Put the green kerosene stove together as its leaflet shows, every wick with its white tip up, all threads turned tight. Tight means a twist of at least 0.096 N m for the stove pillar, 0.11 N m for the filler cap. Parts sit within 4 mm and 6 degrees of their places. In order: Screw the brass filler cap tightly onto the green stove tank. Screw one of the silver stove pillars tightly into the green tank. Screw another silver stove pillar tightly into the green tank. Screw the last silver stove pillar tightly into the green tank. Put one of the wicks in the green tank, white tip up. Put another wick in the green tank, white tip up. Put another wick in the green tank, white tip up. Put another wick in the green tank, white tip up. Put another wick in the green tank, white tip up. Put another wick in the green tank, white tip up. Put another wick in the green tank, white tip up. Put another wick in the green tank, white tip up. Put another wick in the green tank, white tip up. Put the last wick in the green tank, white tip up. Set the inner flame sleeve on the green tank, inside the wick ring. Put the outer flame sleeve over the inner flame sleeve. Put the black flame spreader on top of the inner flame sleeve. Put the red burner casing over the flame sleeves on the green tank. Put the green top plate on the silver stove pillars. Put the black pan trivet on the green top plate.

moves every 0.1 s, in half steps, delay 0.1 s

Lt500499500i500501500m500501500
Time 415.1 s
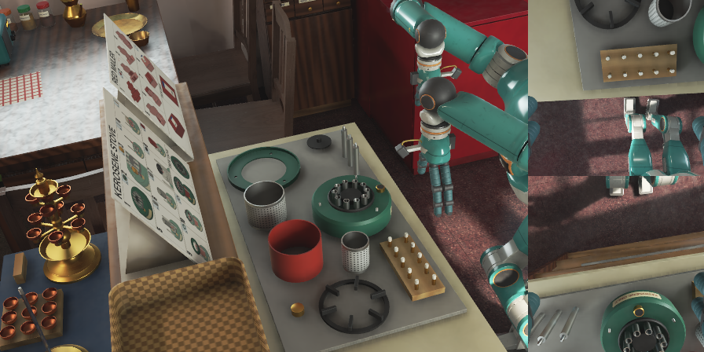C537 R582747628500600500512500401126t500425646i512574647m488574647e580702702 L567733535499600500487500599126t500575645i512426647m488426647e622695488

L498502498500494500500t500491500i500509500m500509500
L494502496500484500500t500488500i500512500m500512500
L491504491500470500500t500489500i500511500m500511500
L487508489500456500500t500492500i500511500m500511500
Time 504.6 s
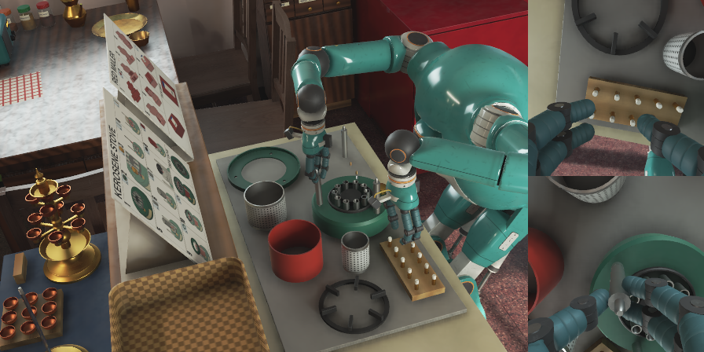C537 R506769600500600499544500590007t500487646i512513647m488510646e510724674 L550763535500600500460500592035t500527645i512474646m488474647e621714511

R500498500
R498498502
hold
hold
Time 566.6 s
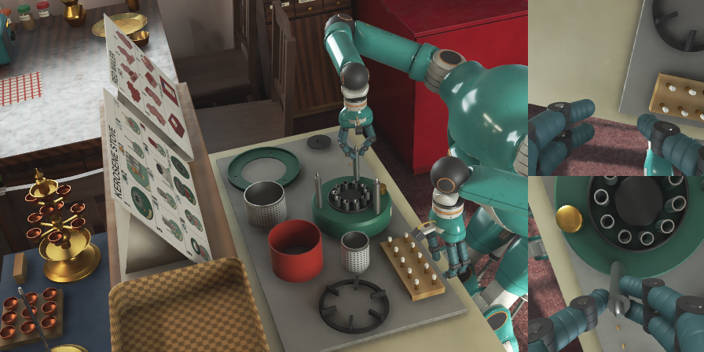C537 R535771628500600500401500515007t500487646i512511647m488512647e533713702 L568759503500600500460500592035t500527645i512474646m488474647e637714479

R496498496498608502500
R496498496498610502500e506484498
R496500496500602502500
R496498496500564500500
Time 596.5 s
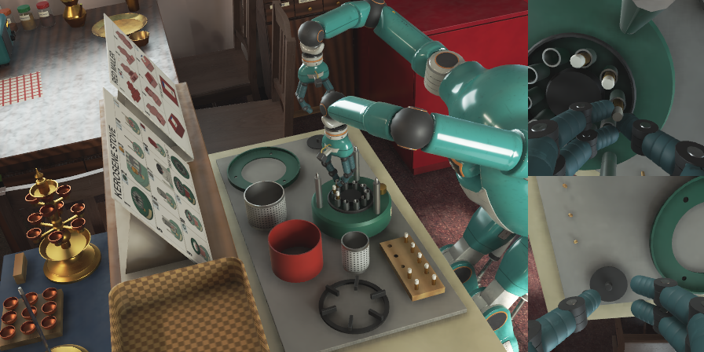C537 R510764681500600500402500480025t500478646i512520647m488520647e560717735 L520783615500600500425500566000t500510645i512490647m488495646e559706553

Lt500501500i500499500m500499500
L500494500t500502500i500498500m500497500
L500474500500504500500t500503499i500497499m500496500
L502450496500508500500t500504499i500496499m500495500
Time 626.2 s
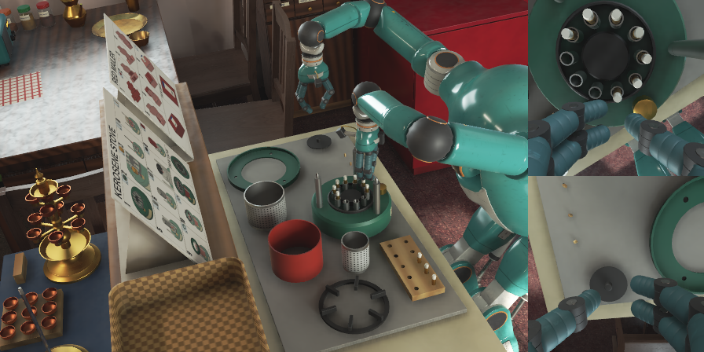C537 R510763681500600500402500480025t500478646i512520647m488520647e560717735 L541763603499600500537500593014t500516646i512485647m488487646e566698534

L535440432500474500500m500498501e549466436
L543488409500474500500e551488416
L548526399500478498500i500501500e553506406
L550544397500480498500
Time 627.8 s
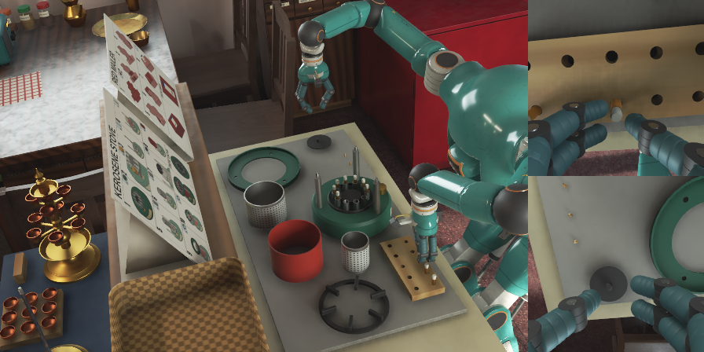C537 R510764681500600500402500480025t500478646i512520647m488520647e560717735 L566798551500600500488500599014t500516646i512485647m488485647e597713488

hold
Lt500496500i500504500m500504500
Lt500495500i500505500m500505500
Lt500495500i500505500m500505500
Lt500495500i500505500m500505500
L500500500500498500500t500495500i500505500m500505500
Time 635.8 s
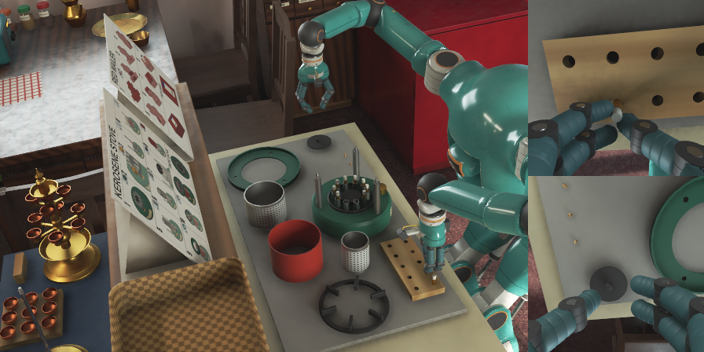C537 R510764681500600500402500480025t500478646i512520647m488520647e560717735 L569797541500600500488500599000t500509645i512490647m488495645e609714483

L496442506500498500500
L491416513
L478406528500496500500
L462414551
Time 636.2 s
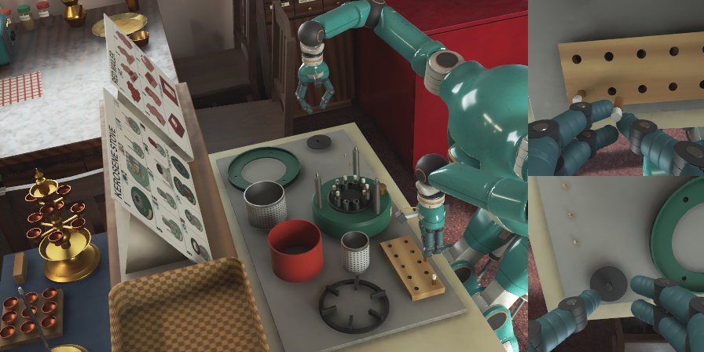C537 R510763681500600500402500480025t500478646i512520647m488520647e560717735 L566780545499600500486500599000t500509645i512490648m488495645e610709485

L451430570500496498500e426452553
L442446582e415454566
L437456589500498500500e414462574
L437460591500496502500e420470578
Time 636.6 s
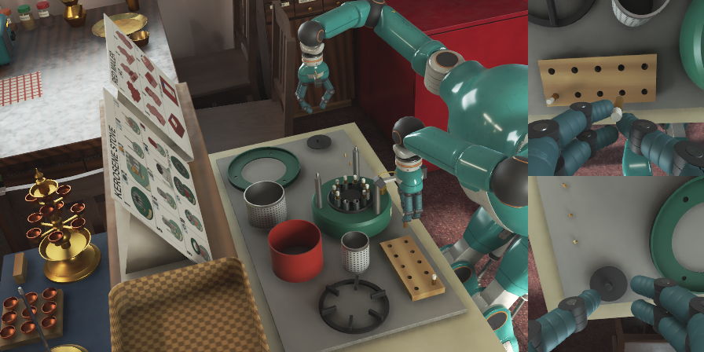C537 R510764681500600501402500480025t500478646i512520647m488520647e560717735 L552766565500600500483500599000t500509645i512490648m488495645e592699498

L437460589500496502500e428474581
L437460589e433478585
L437466589500498500500e439484588
L435478589500496500500e445492590
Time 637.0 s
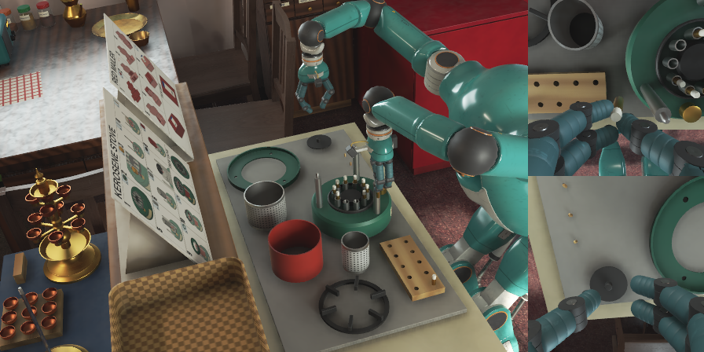C537 R510764681500600500402500480025t500478646i512520647m488520647e560717735 L540758582500600500481500598000t500509645i512490648m488495645e577694518

L446514578502496500500
L464564553502496502500
L480584527500496502500
L491572507
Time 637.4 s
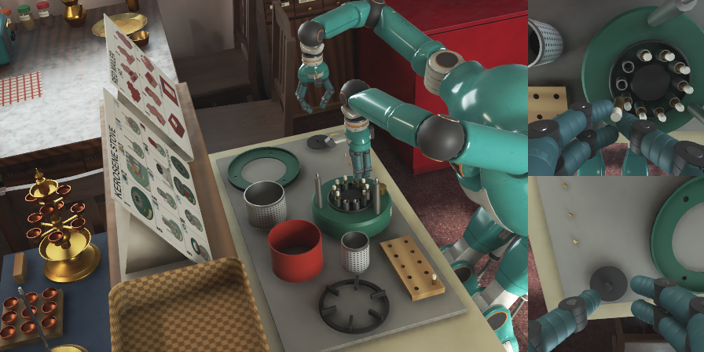C537 R510764681500600500402500480025t500478646i512520647m488520647e560717735 L532768595501600500478501598000t500509645i512490648m488495645e567699530

L498546500502498502500
L502520500
L502502500500500500500
hold
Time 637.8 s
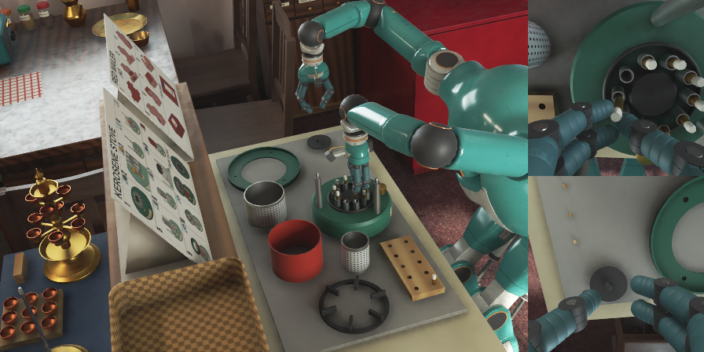C537 R510763681500600500402500480025t500478646i512520647m488520647e560717735 L531774595500600500478500597000t500509645i512490648m488495645e565702530

hold
L500508498
L500514498
L500522498e498504500
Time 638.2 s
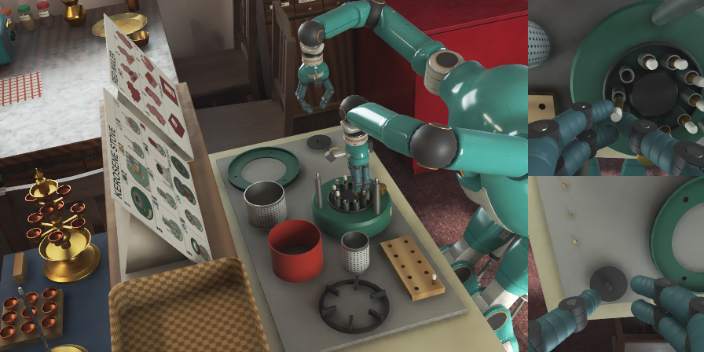C537 R510764681500600500402500480025t500478646i512520647m488520647e560717735 L531776595500600500478500597000t500509645i512490648m488495645e565703530

L500528500e496506504
L502530504
L503526508
L504514506
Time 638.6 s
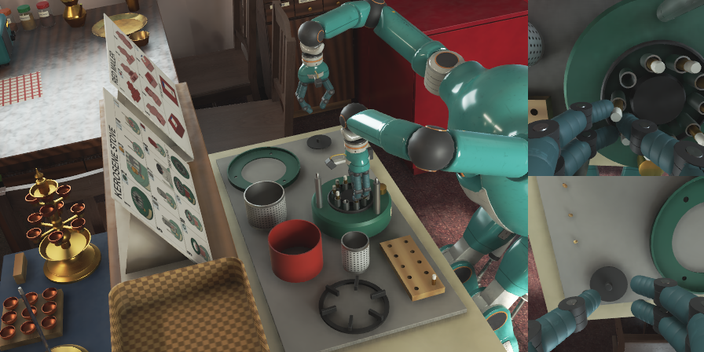C537 R510764681500600500402500480025t500478646i512520647m488520647e560717735 L532782596500600500478500597000t500509645i512490648m488495645e564705531

L502506502t500497499i500507497
hold
L500500500
Lt500497499i500505498
L500498500t500499500i500502500
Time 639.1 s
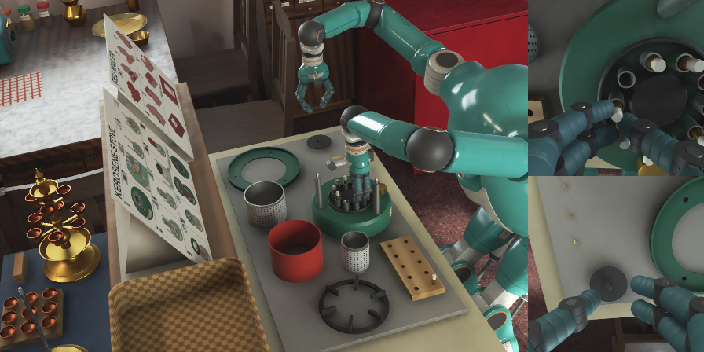C537 R510764681500600500402500480025t500478646i512520647m488520647e560717735 L532783596500600500478500597000t500510646i512490647m488495645e564705531

Lt500501500i500499500m500499500
L500496500t500502500i500498500m500497500
L500494500t500503499i500497499m500496500
L500478500t500504499i500496499m500495500
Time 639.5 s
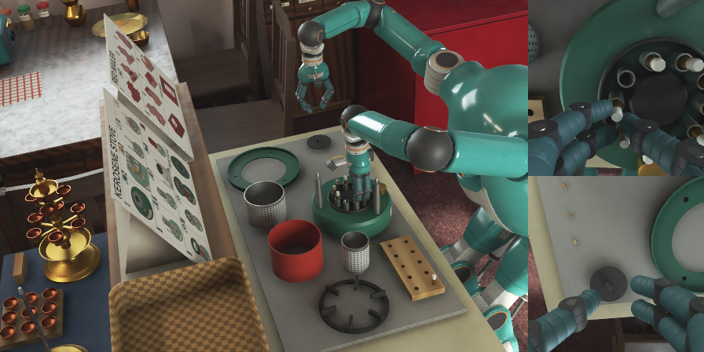C537 R510764681500600500402500480025t500478646i512520647m488520647e560717735 L532782596500600500478500597003t500512646i512489648m488494645e564705531

L500456500t500504500i500496500m500493501
L500424498500502500500i500497500
L502402494500504500500i500499500m500496501
L518410469500504500500t500501500e536458473
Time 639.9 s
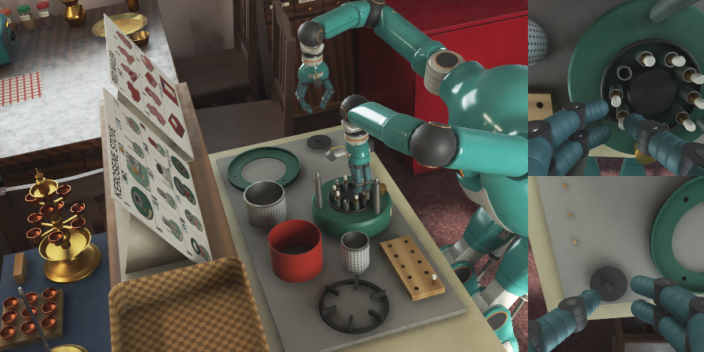C537 R510764681500600500402500480025t500478646i512520647m488520647e560717735 L532766596500600500479500598013t500516646i512485647m488487646e567698530

L537438441500504500500e548466446
L548484421500504500500e550490424
L553530414m500499500e547512415
L553550412500502498500e551520416
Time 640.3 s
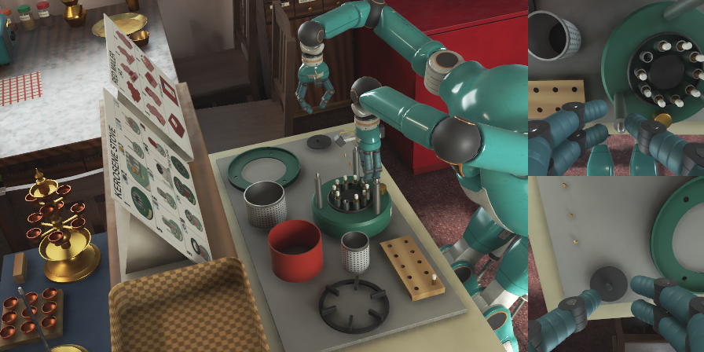C537 R510764681500600500402500480025t500478646i512520647m488520647e560717735 L540760582499600500481500598014t500516646i512485647m488486646e578696514

L555552410500504498500
L557554410498504500500
L555552412
L555554412500502500500
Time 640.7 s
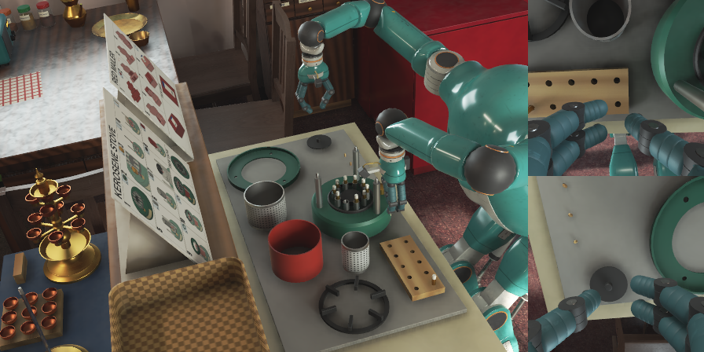C537 R510764681500600500402500480025t500478646i512520647m488520647e560717735 L553772562499600500484500599014t500516646i512485647m488485646e592702497

L555554412500504498500e583534436
L555552414e588532445
L553554416500502500500e592536453
L546558425500504500500
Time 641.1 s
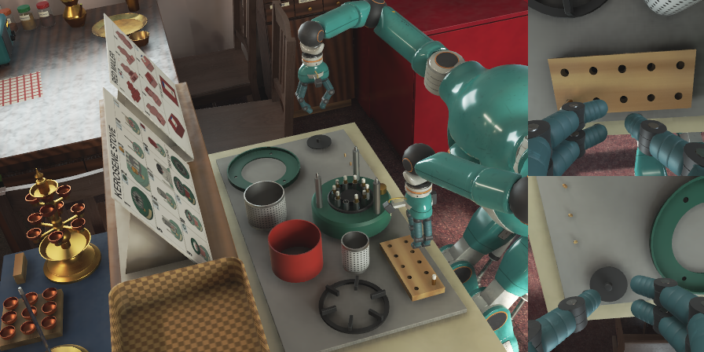C537 R510764681500600500402500480025t500478646i512520647m488520647e560717735 L565784543500600501485499599014t500516646i512485647m488485646e612710483

L539558437
L523550464
L507540488
L500522500
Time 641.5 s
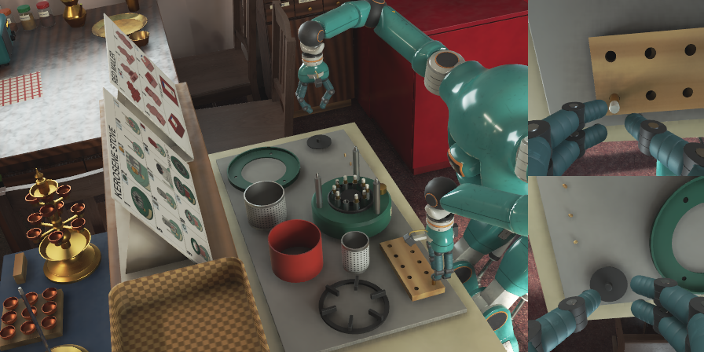C537 R510764681500600500402500480025t500478646i512520647m488520647e560717735 L572797532500600501487499599014t500516646i512485647m488485646e621716480

L500508500
hold
hold
L500498500500502500500t500496500i500505500m500504500
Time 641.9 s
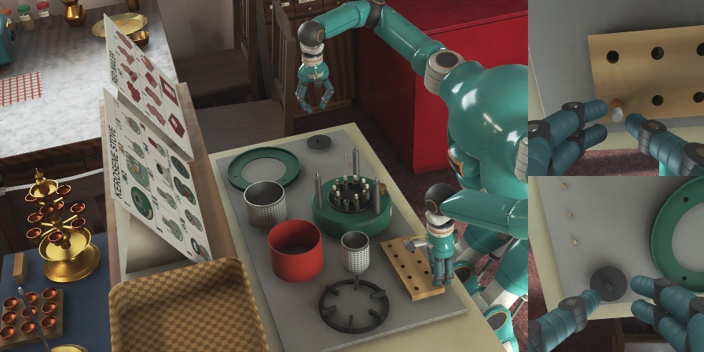C537 R510764681500600500402500480025t500478646i512520647m488520647e560717735 L572798532500600500487500599014t500516646i512485647m488485646e620716480

Lt500495500i500506500
Lt500495500i500506500m500505500
Lt500495500i500506500m500505500
Lt500495500i500506500m500505500
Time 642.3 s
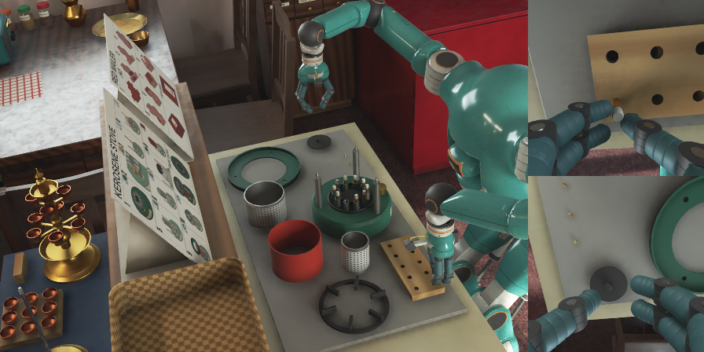C537 R510764681500600500402500480025t500478646i512520647m488520647e560717735 L572798532500600500488500599005t500512646i512490647m488490646e620716480

Lt500500499i500501499m500505500
Lt500497499i500504498m500501500
Lt500495498i500506498m500501499
L500498500t500494498
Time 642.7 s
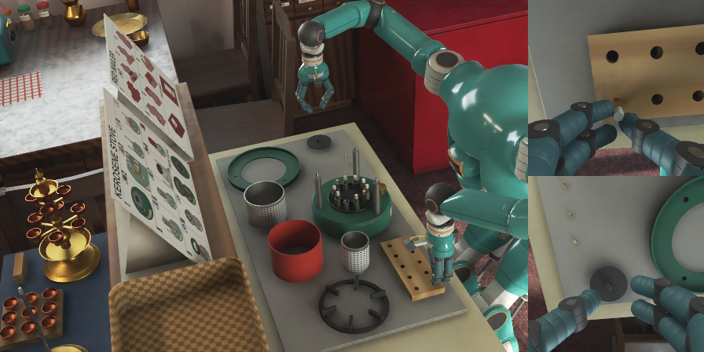C537 R510764681500600500402500480025t500478646i512520647m488520647e560717735 L572798532500600500488500599001t500511646i512491647m488494647e620716480

L500480500500502500500i500506498
L498456502500504500500
L496428506500506500500
L489410513500510500500
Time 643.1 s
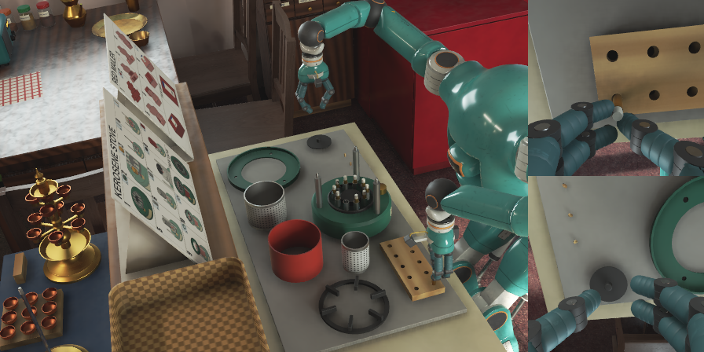C537 R510764681500600500402500480025t500478646i512520647m488520647e560717735 L571788532500600500491500600000t500509646i512491648m488494646e623714480

L473412534500514500500e469464518
L455428559500514500500
L442456578498514498500
L433480589500512498500
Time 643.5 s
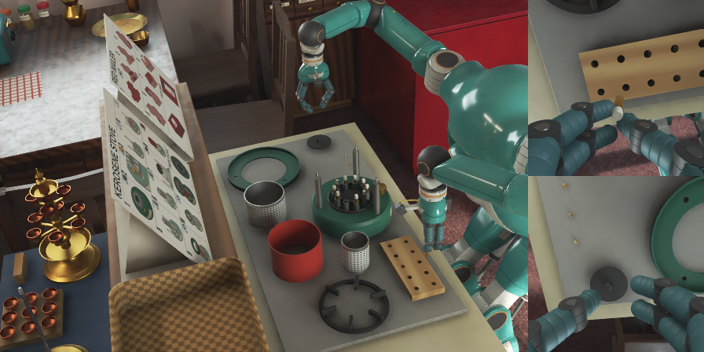C537 R510764681500600500402500480025t500478646i512520647m488520647e560717735 L564773542500600500500500600000t500509646i512491648m488494646e609706486

L431492593500512500500e391472564
L431494593500512502500e400474573
L431496593502510502500e408484577
L431496593502510500500e414494580
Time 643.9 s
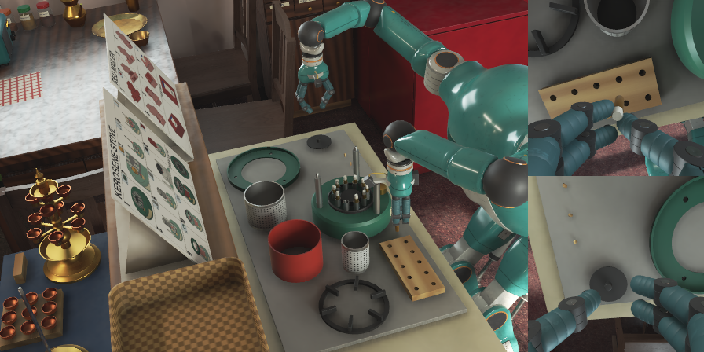C537 R510763681500600501402500480025t500478646i512520647m488520647e560717735 L549771562500600499509501600000t500509646i512491648m488494646e586701502

L433496591500512500500e421498584
L433496593500512502500e429504587
L433500591502512502500e437508589
L435506585502512500500e445514586
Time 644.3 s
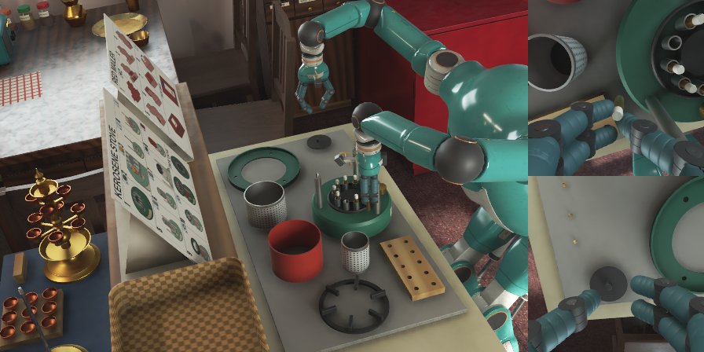C537 R510764681500600501402500480025t500478646i512520647m488520647e560717735 L534770583500600499518501598000t500509646i512491648m488494646e570702522

L453516565502510500500e461518565
L473524540502506502500
L487518515
L496506502500502502500
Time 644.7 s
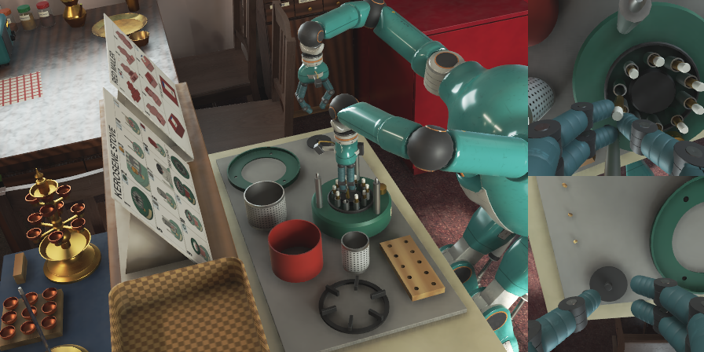C537 R510764681500600500402500480025t500478646i512520647m488520647e560717735 L525774595500600500524500597000t500509646i512491648m488494646e563705532

hold
hold
L500506498
L498514496
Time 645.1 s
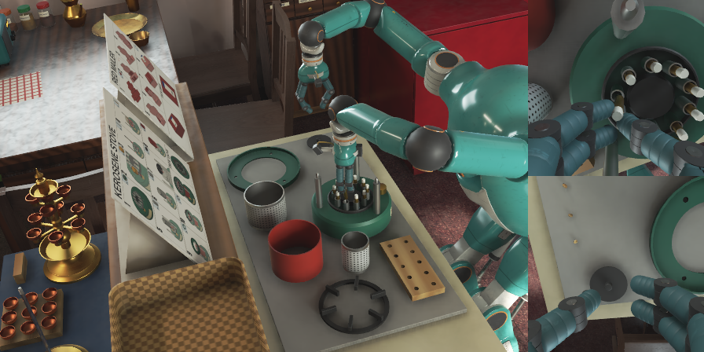C537 R510764681500600500402500480025t500478646i512520647m488520647e560717735 L525774595500600500525500597000t500509646i512491648m488494646e563705532

L498524496
L500528500
L506528504
L508526505
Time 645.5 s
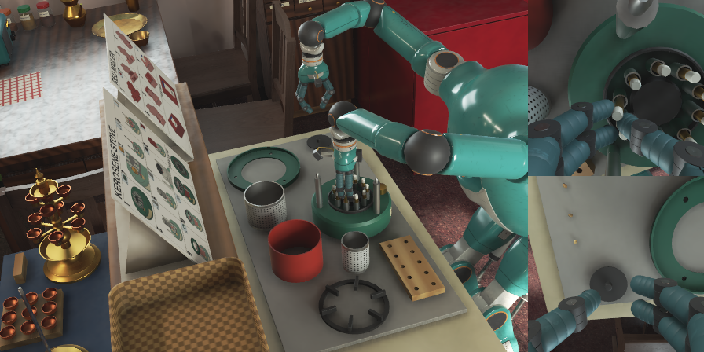C537 R510764681500600500402500480025t500478646i512520647m488520647e560717735 L524780595500600500525500597000t500509646i512491648m488494646e562708532

L504516502
hold
hold
Lt500498499i500505498
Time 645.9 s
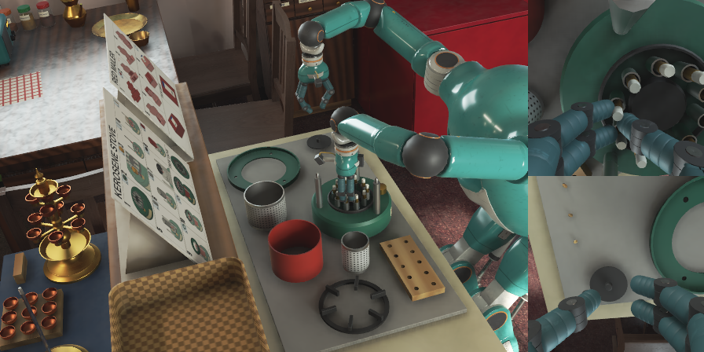C537 R510764681500600500402500480025t500478646i512520647m488520647e560717735 L525782595500600500525500597000t500509646i512491648m488494646e562709532

L502498500t500499500i500502499
L500496500t500501500i500499500m500499500
L500494500t500502500i500498500m500497500
L500490500t500503500i500497500m500496500
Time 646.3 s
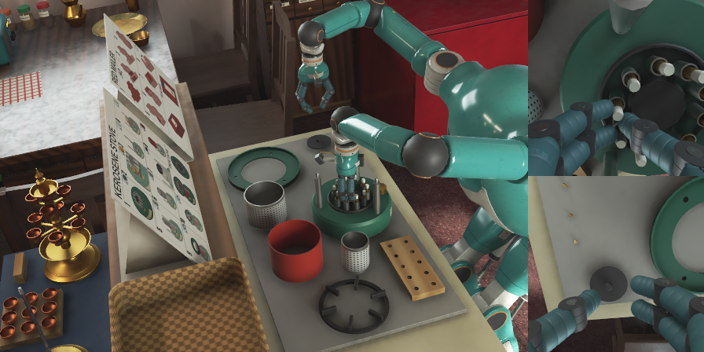C537 R510764681500600500402500480025t500478646i512520647m488520647e560717735 L525782595500600500525500597003t500511646i512489648m488493646e562709532

L500484500t500504500i500496500m500495500
L500480500t500504499i500495499m500494500
L500480500i500497499m500495501
L500488500
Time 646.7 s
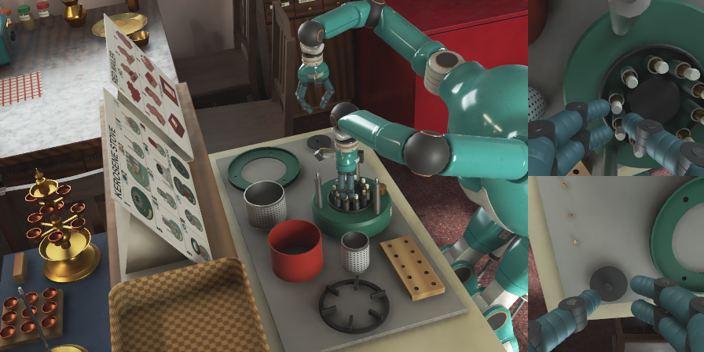C537 R510764681500600500402500480025t500478646i512520647m488520647e560717735 L525778595500600500525500597012t500515645i512485647m488487646e563707532

Lt500501500m500498501
hold
hold
L500492496t500509500i500492500m500491500
L499488488t500517500i500484500m500482500
